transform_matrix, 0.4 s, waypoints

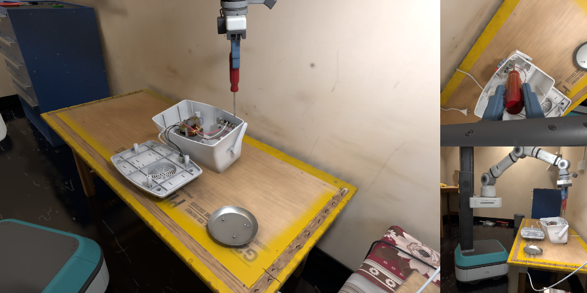R 470 -588 354, 13 -7 -99, -96 -25 -11, 25. Base. Camera -262 -711 528, 83 18 -52, 23 -97 4
matrix: 0.239 -0.963 0.127 0.470 -0.966 -0.249 -0.067 -0.588 0.096 -0.107 -0.990 0.354; gripper: 0.025
base: 0.000 0.000 0.000

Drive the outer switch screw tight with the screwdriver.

matrix: 0.238 -0.963 0.128 0.472 -0.966 -0.248 -0.068 -0.591 0.097 -0.108 -0.989 0.345; gripper: 0.000
base: 0.000 0.000 0.001
